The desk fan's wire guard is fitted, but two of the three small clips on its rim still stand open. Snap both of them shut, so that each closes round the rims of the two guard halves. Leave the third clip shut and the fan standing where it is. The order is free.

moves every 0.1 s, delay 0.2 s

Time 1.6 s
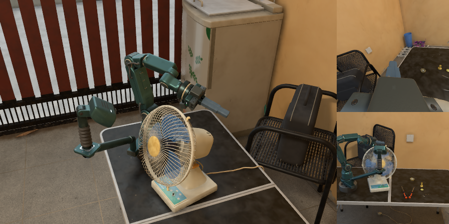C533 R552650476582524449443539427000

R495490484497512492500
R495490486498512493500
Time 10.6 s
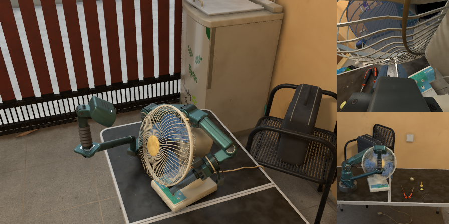C533 R503706445416542466483539591024

R543490478491482490540
R550482477489482488540
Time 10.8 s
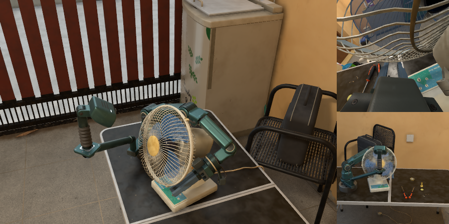C533 R506707442420544459477542588024

R550477477489483488540
R543478481491485489516
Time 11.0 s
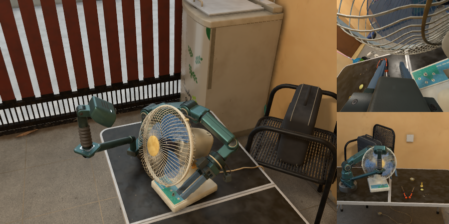C533 R514705438428546448471548583054

R533482486493488492500
R520489492496493495500
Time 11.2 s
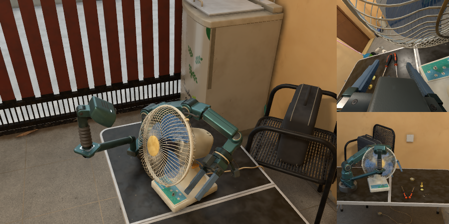C533 R522701434437547438467556576080

R509494496
hold
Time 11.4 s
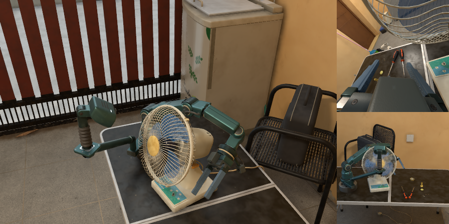C533 R528698432444548432464560572080

hold
hold
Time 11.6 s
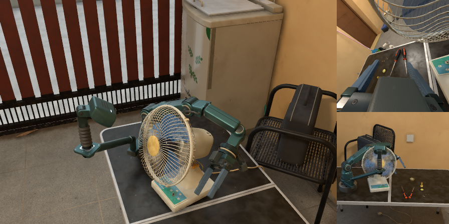C533 R529697431445548431464561571080

hold
hold
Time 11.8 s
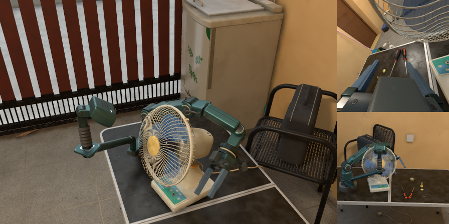C533 R529697431445548431464561571080

hold
hold
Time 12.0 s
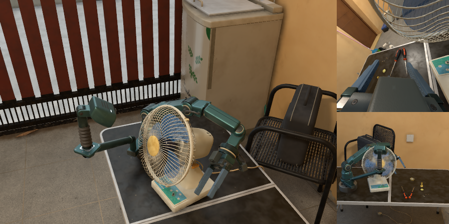C533 R529697431445548431464561571080

hold
hold
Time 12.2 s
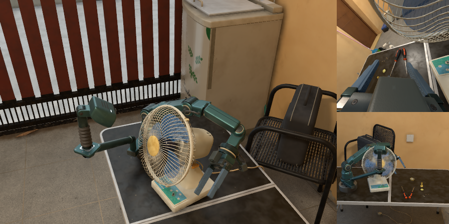C533 R529697431445548431464561571080

hold
hold
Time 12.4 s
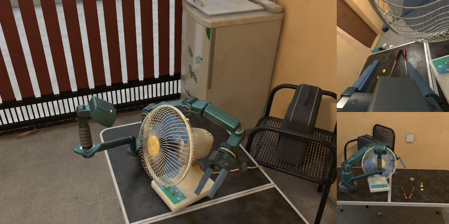C533 R529697431445548431464561571080

done
